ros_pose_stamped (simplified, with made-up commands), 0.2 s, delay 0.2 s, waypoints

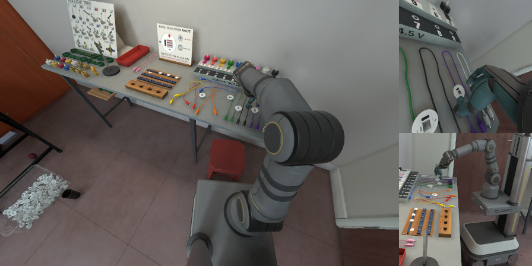R 484 -53 29, 0 -2 -100, 22 -98 2, 23, tips 13 15 90, 13 64 92, 5 37 62. Base. Camera 11 165 479, 56 5 -83, 9 -100 0
pose: {position: {x: 0.4842, y: -0.0534, z: 0.0286}, orientation: {x: 0.994, y: 0.109, z: 0.000, w: 0.010}}
gripper: {position: 0.0226}
thumb: {thumb_x: 0.0132, thumb_y: 0.0151, thumb_z: 0.0902}
index: {index_x: 0.0135, index_y: 0.0636, index_z: 0.0916}
middle: {middle_x: 0.0050, middle_y: 0.0368, middle_z: 0.0625}
base: {forward: 0.0000, left: 0.0000, turn_left: 0.000}

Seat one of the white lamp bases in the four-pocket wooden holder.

pose: {position: {x: 0.4812, y: -0.0518, z: 0.0288}, orientation: {x: 0.994, y: 0.108, z: -0.002, w: 0.010}}
gripper: {position: 0.0217}
thumb: {thumb_x: 0.0132, thumb_y: 0.0154, thumb_z: 0.0901}
index: {index_x: 0.0132, index_y: 0.0636, index_z: 0.0916}
middle: {middle_x: 0.0047, middle_y: 0.0368, middle_z: 0.0628}
